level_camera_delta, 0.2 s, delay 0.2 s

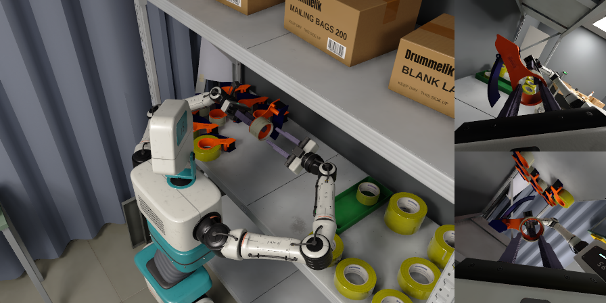R 147 1020 1239, -63 0 78, -64 57 -51, 46. L 95 1030 1309, 63 9 -77, -60 -58 -55, 44. Base. Camera 1301, -2 66 75, 100 3 0

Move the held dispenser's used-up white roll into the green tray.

R500500500 L505490486493500494514 B500500500
